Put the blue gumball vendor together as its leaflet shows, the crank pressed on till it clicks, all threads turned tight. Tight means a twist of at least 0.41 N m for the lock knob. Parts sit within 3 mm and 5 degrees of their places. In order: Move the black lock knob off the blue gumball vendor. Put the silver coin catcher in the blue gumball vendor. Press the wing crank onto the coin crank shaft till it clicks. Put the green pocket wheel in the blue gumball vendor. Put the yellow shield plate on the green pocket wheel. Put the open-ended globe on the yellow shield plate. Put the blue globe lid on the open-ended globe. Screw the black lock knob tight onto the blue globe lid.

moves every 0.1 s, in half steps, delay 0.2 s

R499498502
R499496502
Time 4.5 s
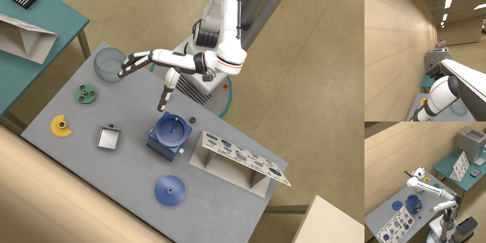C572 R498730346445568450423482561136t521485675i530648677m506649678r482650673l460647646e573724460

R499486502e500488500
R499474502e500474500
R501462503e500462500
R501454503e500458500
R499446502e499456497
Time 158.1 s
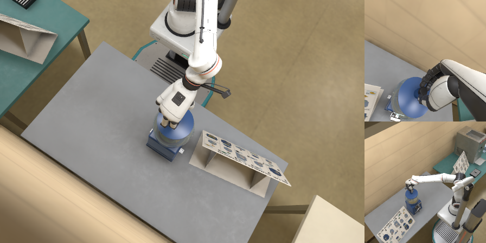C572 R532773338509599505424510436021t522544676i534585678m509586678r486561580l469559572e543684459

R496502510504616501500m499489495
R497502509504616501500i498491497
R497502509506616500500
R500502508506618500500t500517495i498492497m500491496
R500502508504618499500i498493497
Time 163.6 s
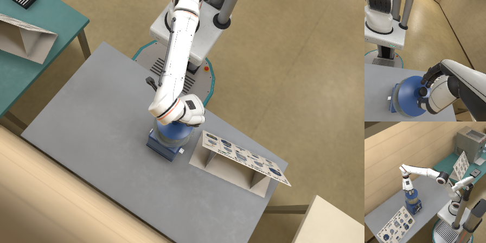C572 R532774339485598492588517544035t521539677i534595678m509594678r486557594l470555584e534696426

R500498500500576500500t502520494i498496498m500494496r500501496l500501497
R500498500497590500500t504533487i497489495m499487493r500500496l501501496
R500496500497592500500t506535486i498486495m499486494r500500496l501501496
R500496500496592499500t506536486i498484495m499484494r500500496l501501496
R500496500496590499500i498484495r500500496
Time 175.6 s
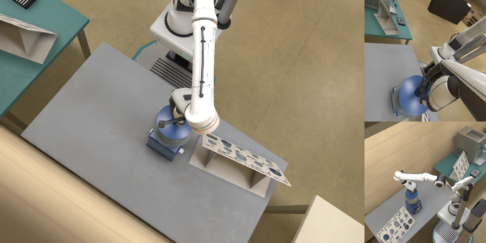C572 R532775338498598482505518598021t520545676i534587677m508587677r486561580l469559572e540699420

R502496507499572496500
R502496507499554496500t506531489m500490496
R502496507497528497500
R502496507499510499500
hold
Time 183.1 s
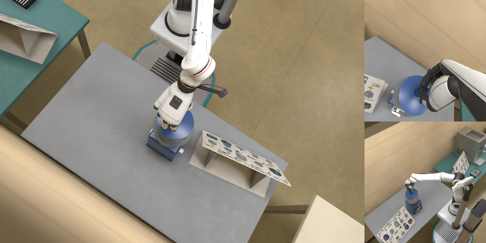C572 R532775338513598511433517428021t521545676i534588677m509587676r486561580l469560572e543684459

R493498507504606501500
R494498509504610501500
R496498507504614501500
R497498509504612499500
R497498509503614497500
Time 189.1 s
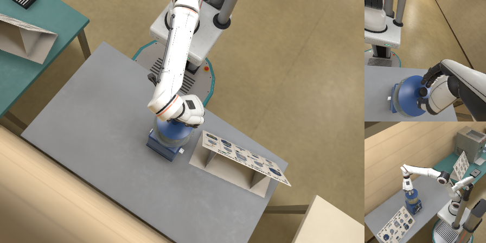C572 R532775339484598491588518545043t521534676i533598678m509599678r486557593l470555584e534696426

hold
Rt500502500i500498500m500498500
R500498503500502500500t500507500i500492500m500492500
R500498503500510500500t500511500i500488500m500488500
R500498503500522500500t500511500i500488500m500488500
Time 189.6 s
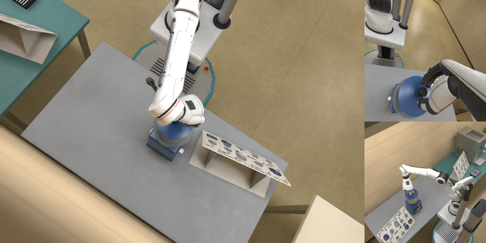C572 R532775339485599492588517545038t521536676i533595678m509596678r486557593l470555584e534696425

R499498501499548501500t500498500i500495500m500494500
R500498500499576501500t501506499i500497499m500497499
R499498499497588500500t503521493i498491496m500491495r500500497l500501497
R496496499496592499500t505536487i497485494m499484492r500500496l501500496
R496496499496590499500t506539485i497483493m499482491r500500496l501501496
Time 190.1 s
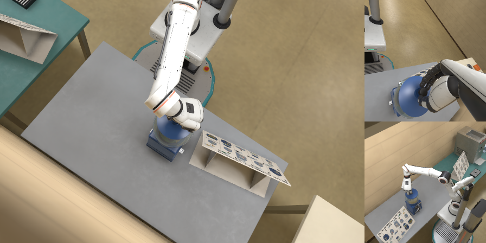C572 R532775338482598503598518495023t520542677i534586678m509587678r486557593l470556584e534692433

R496496499494590500500i497482494m499481492r500500496l501501496
R496496499496584501500r500501496
R496496501496580501500r500501496l500501497
R496496501497576503500i497481493m499481491r500501496l500501497
R496496501497572503500
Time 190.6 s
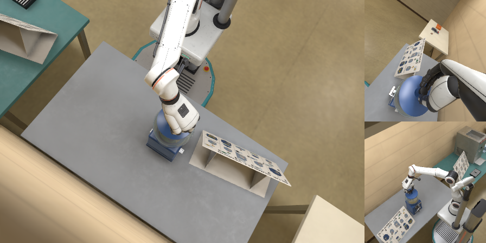C572 R532775338490598515564518425021t521544676i534586678m509587678r486558586l470557578e537686449

R494496503497568503500r500501496l500501497
R494496503497566503500
R494496503499564504500
R494496503499564504500r499502498l500501498
R494496503500562503500
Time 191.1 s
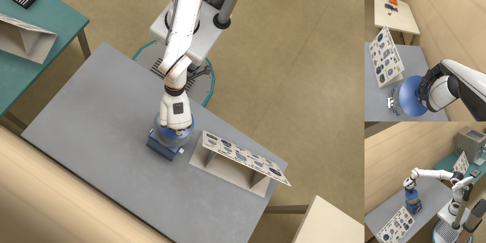C572 R532775338501598517500517402021t521544676i535585678m509587678r486559581l469559573e540684459

R493496504501562504500
R493496504501562504500
R494496506500566503500
R494496506501570501500
R494496506504578501500
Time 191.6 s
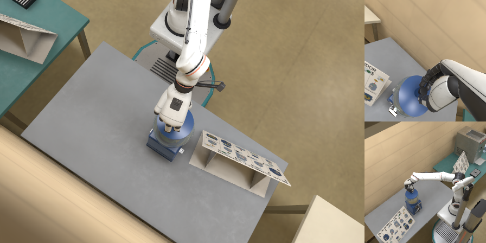C572 R532775338510599514449517415021t521544676i535585678m509587678r485560580l469560572e542683461

R493496507504588501500
R494496509503596503500
R494496509504602501500
R496496510503608500500
R497496509504612499500
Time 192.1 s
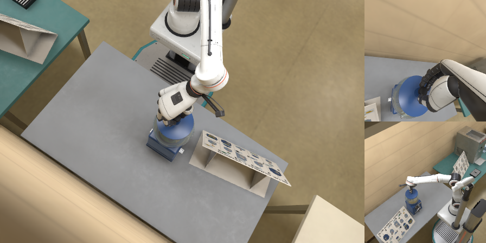C572 R531775338517599501403517483021t522543676i535585678m509586678r485560580l469560572e544686450

R499496510504610499500
R500496508504612499500
R500496508503612497500
R502496507501612496500
R504496507501610496500
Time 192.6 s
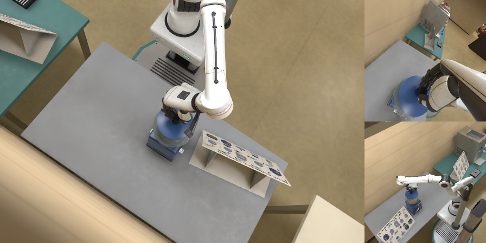C572 R532775339508598484447517583021t521543676i535585678m509586678r485560580l469560572e545694429

R503494506501610496500
R504494504500608497500
R504494504499598496500
R504494504497590494500t510538485r500501499
R504494504497572494500
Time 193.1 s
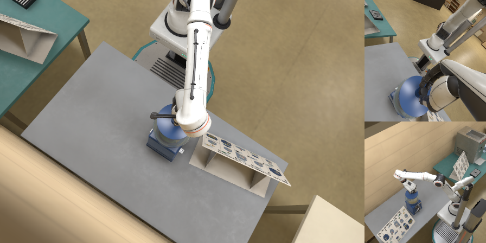C572 R531775339491598485540517590020t515544676i535583677m509588678r485560580l469560572e538700419

R506494503497554497500t515538486m498479491
R504494501496528496500
R503494503496510496500
Rt518538486
hold
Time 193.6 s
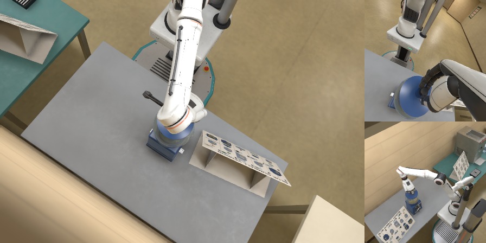C572 R532775339487599489567517573019t514544675i535582677m508587678r486561579l469560572e535699421

Rt514529491i497489496m500485494
Rt505510498i499496499m500495498
R503496503497498497500t499500500i500501500m500501500
R503496503497488497500t500499500i500501500
R500498503499472499500t500499500i500502500m500502500
R499498504499446499500t500499499i500502500m500503500
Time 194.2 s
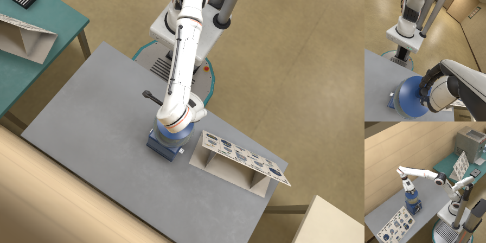C572 R532775339489599488564517575024t513541676i535583677m508588678r486561579l469560572e536699421

R497498503499422499500t501497499i500508500m500506500r500499502l500499502
R497498503499406499500t505492500i499513500m500509500
R496500501500398500500t507492501r500497508l501497507
R494500500501394501500t505497501i499507501r500498506l502496506
R494500500501388501500r500496506l501498507
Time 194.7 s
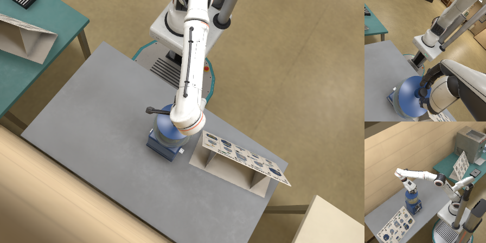C572 R532775339501598482498518598042t518533676i534596677m508598678r486559583l468558575e541699421

R494500500500384500500t501502500r500498505l501499505
R496498501500384500500l500501504
R497498500500384500500r500500503l501500503
R497498497499384501500r500501502
R500498497499400501500r500501502
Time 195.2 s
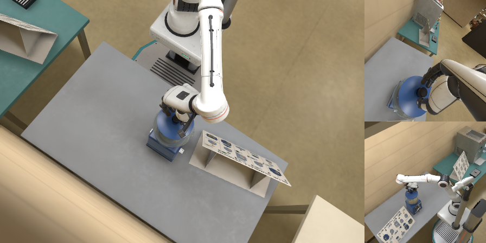C572 R531775339516598492413518546043t521534676i534599678m508599678r486556591l469556584e545691435

R503498500499424501500r500501502
R500498500497450500500
hold
R500498503
hold
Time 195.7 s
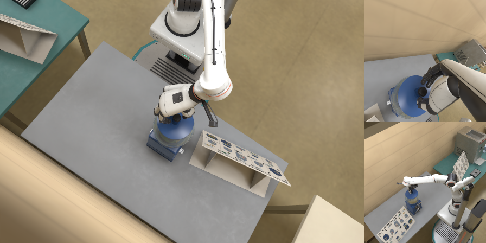C572 R531775338517598502402518488043t521534676i534599678m508599678r486557594l470555585e544686447

hold
hold
R500498503500500500500t500503500i500495500m501497500
R500498503500502500500t500509500i500490500m501491500
R500498503500504500500t500511500i500487500m500488500
R500498503500508500500t500511500i500493500m500488500
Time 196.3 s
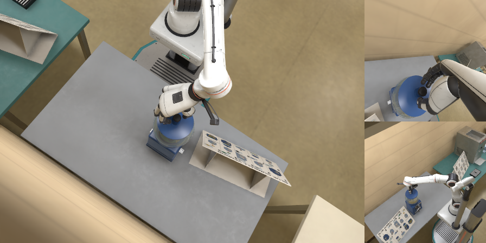C572 R531775338517598502402517489039t521536676i534596678m509597678r486557594l470555585e544686448

R500498503500522500500t500498500m500495500
R499500504500542500500t501506498i499493498m500497498
R499500507500570500500t503521494i498486496m499491495r500501496l500501497
R502500507500592500500t505536487i497481493m499485492r500500496l501500496
R500498506503588500500t508539485i496480493m499484493r500500496l501501496
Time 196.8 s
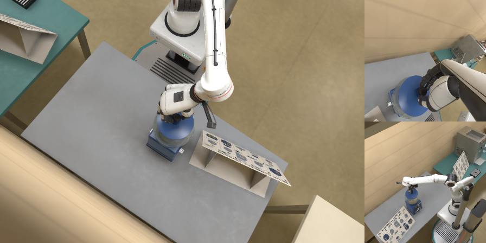C572 R531775338517598495404518521022t518542676i535586678m509586677r486557593l470556584e545688441

R500498508503566497500t512539485i495480493m499481492r500500496l501501496
R500498508501538499500t516538486i495482493r500500496
Rt520538486r500501496l500501497
Rt521537487i496485494r500501496l500501497
Rt522534488m498482493r500501496l500501497
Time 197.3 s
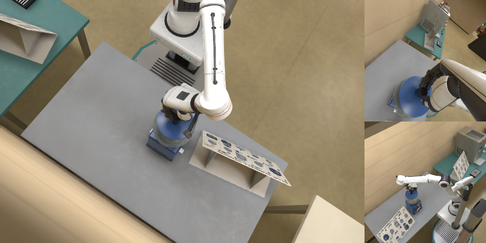C572 R531775338512599488425517564018t510545675i535582678m510587677r486557586l470557578e545693431

R502498507501508496500t522532489i496487495m498483493r499501496l500501497
R503498508500544497500t523530490m498484494l500501497
R504500510500584497500t522529490i496487495m499486494r499502498
R506500508501604499500t523528491r500502498
R506500506501598499500t523527491i496488495m500488495
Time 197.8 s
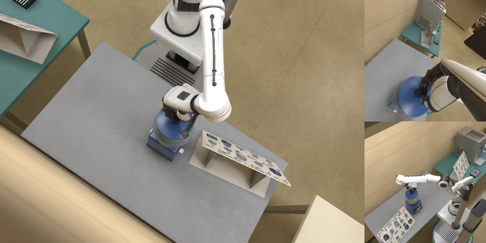C572 R531775339509598485440517578018t511545675i535583678m508585677r486559581l469559573e544695427

R503500506500564497500t524526492r500502499
R497500503t524525492i495486495m500491496
hold
Rt524526492i495484494
R493498502500506497500
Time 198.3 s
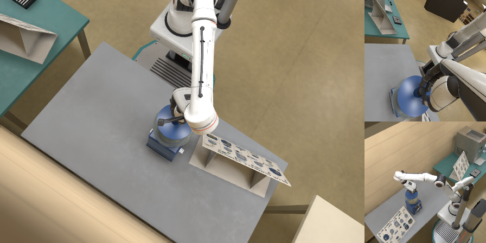C572 R533775339501599483491517598015t511546675i535584678m509581676r486561580l469559573e542699421

R496498501499522499500
R496498501499540499500
R496498501499548499500
R496498501499548499500
R492498503497530497500i496482493m499495498
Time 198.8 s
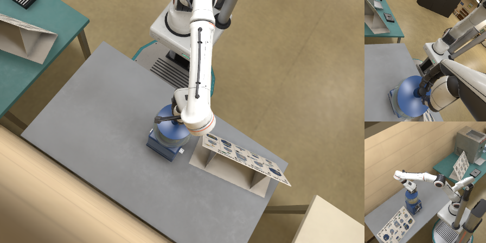C572 R533775339497599484513516598013t510548675i535584678m509580675r486561580l469559573e540700420

R490498502497512497500t525523493i496483494
Rt525521494i496484495m499496499
Rm500497499
R490498502497506500500t524519495i496485495m500498500
R492500503497528500500t523517496i496486495m500499500
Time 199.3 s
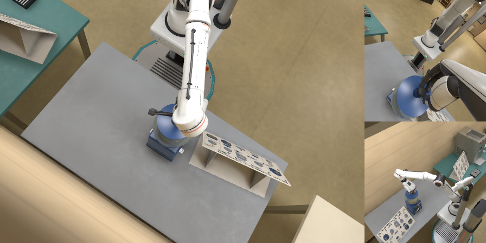C572 R533775339496599484526516595011t509549674i535584678m508579675r486561580l469559573e539700419

R492500503497552500500t522515497i496488496m500500499
R492500500497564500500t522512497i496489496m500501500
R489500503497562500500t514509498i498492497m501501500
R487498504497540500500
R485498504t516512498i498490497m500497499
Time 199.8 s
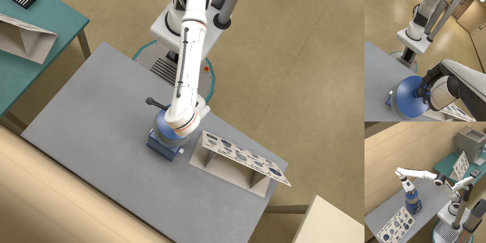C572 R534775339488599488565517574008t506552673i534583678m509580675r486561580l469559573e536699420

R486498506t517514497i498489496m500496498
R486498506497502500500t517515497
Rt516516497i497486496m500495499
Rt514508499i498493498m500501500r500499502l501499502
R486498506497496503500t511493502i499506499m500512502r500498504l501499505
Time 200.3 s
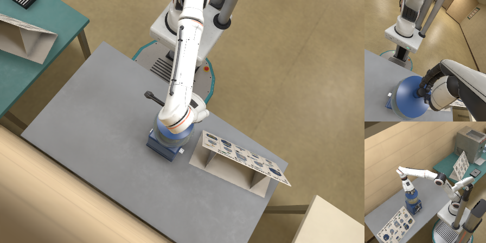C572 R534775339489599488567516572005t505554672i534583678m509578675r486561580l469559573e536699421

R486498506497486503500t509483503i501513500m500517502r500497512l502496508
R487498507497472500500t510481504i500515500m500519503r500497510l501498509
R489498506499446499500t514483504m500511502l500499506
R496498504500422500500t512491502i499504500r500500503l500500503
R497500503499406501500t507498500m500501500r500500502l500500502
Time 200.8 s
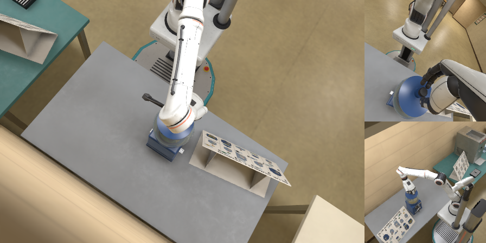C572 R531775339494598484543517589044t518533677i534599678m509599678r486557592l470556583e536699421

R496500501500398503500t502502499
R493498502500394503500t499503500
R494498500501388501500
R494498500500384503500
R496498499500384503500
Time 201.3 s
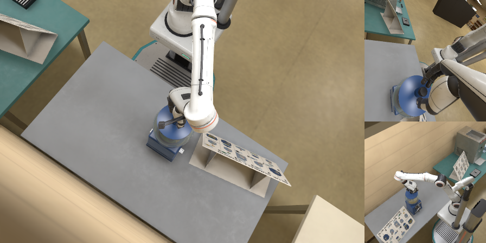C572 R531775339510598485450518585043t522534677i533599678m509599678r486557594l470556585e543696425

R496496499500384503500
R496496499499384501500
R499496499499398501500
R501496499497422503500
R501496499496454501500
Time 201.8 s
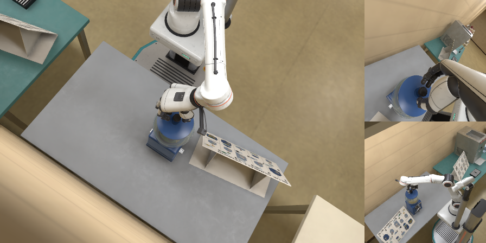C572 R531775338518598501402518502043t522534677i533599678m509599678r486557594l470556585e545688443

R500496503497480500500
hold
hold
Rt499501500m500499500
Rt499507500i500494500m500494500
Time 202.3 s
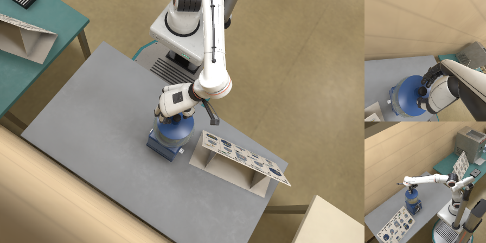C572 R531775338518598502402518488043t522534677i533599678m509599678r486557594l470556585e544686448

R499500501500502500500t500512500i500489500m500488500
R499500501500504500500t500513500i500488500m500488500
R497498503500508500500t500501500i500499500m500500499
R497498506500522500500t501510497i499499499m500499498r500500498l500500498
R497500506500542500500t503525491i498492496m499492495r500500496l501500496
R499498504500572500500t505538484i498484494m499484493r500500496
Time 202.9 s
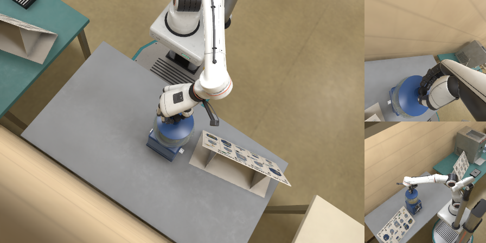C572 R531775338518598501402518494027t521542678i534590678m509590678r486557594l470556585e545687446

R497498506501594501500m499487494r500500496l501501496
R496498507501588501500t509536486i497482495m500485495r500500496l501501496
R497498509501568499500r500500496
R497496509501536499500t518535487i496486495m499484494r500501496l500501497
R499498507t520536486i497487495r500501496l500501497
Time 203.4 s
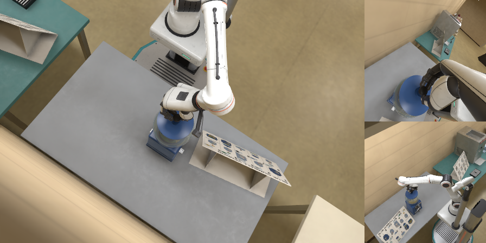C572 R532775338513598488422517560018t510547675i534585677m509587676r486557586l470557578e545692432

Rt522537486r500501496l500501497
Rt523537486r499501497l500501497
R497498506500506497500
R499498507500518497500t524537486i496486495r499502498l500501498
R499498507501528499500
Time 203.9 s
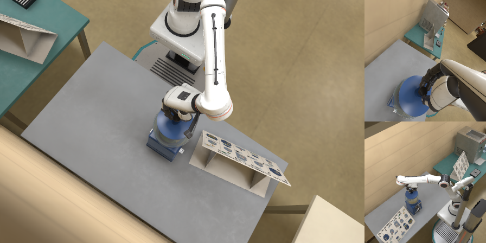C572 R532775338512599488425517563016t510548675i535585677m508586676r486558581l469558574e545693431

R499498507501534499500t526537485r500502499
R499498507500534497500
R499498507500524497500t529537485i496486494m500485493r500501499
hold
Rt530537485i495484494
